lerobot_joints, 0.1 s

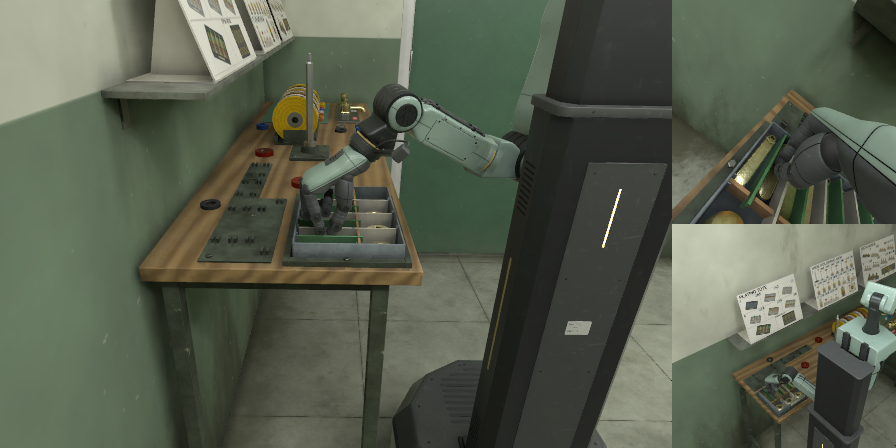R joints -113 6 112 -9 -81 17, -116 488 28, -4 1 -100, -9 100 1, 0, tips 19 49 148, 23 61 150, 8 53 82, -14 49 73. Torso joints 672. Base. Camera -880 478 407, 90 -1 -43, 0 -100 2
{"j1.pos": -113.2, "j2.pos": 5.5, "j3.pos": 112.0, "j4.pos": -9.4, "j5.pos": -80.8, "j6.pos": 17.1, "grip.pos": 0, "thumb_x.pos": 19.1, "thumb_y.pos": 48.9, "thumb_z.pos": 148.2, "index_x.pos": 23.3, "index_y.pos": 61.3, "index_z.pos": 150.2, "middle_x.pos": 7.7, "middle_y.pos": 52.7, "middle_z.pos": 82.0, "ring_x.pos": -13.6, "ring_y.pos": 49.5, "ring_z.pos": 72.9, "t1.pos": 671.8, "forward.pos": 0.0, "left.pos": 0.0, "turn_left.pos": 0.0}

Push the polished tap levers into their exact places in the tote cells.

{"j1.pos": -113.2, "j2.pos": 5.8, "j3.pos": 112.3, "j4.pos": -9.3, "j5.pos": -82.1, "j6.pos": 16.8, "grip.pos": 0, "thumb_x.pos": 22.3, "thumb_y.pos": 72.8, "thumb_z.pos": 138.4, "index_x.pos": 27.5, "index_y.pos": 36.6, "index_z.pos": 139.2, "middle_x.pos": 7.7, "middle_y.pos": 52.6, "middle_z.pos": 78.8, "ring_x.pos": -13.6, "ring_y.pos": 50.5, "ring_z.pos": 69.9, "t1.pos": 671.4, "forward.pos": 0.0, "left.pos": 0.0, "turn_left.pos": 0.0}
